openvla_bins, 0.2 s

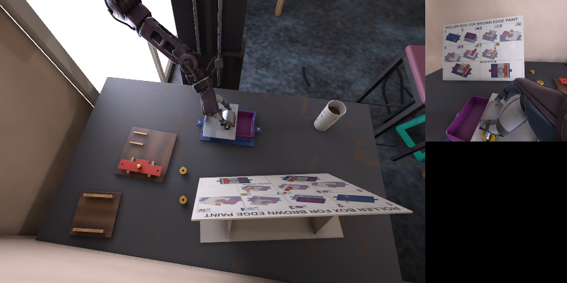R 52 -89 719, 70 38 60, -16 91 -39, 25, tips 12 14 105, 12 64 105, 6 38 53, -8 36 47, -18 35 43. Base. Camera 694, -1 -42 -91

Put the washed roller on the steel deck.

128 130 133 128 128 128 30 128 128 128 128 128 128 128 128 128 128 128 128 128 128 128 128 128 128
